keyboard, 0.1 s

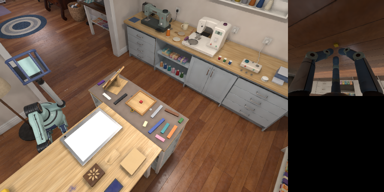R -855 1969 436, 19 91 -37, 98 -20 0, 17, tips 0 -16 147, 14 8 147, -15 8 147. Base. Camera 2126, 0 79 62, 100 0 0

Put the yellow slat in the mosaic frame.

> d2 f5 w2 q1 z27 thumb 0 -8 0 index 7 4 0 middle -7 4 0
